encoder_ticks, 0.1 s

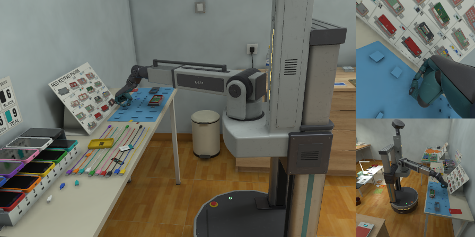R joints 35 89 153 21 -57 -38, 682 -356 800, 0 -2 -100, 100 -7 0, 0, tips 18 38 104, 19 55 103, 7 33 73, -8 29 67, -17 30 59. Torso joints 517. Base. Camera 218 1200 1405, 9 -91 -40, -100 -7 -7
2443,3055,153,2285,1399,1620,0,18,38,104,19,55,103,7,33,73,-8,29,67,-17,30,59,517,0,0,2048

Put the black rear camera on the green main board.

2447,3071,152,2284,1383,1622,0,19,41,102,20,52,101,7,33,73,-8,29,64,-17,31,59,517,0,0,2048
